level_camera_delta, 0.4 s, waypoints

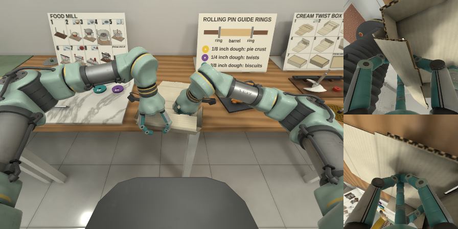R 37 445 437, -25 89 38, -46 23 -86, 0, tips 0 -7 146, 4 2 146, -6 2 147. L -52 432 335, 14 98 -17, 0 17 99, 43, tips 0 30 147, 26 -15 146, -25 -14 146. Base. Head 0 46. Camera 461, 0 73 68, 100 0 0

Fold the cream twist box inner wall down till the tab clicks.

R500506498498500499561t500464501i531518501m470519500 L499500498500500500565t500533500i529483501m461479498 B500500500 E500500
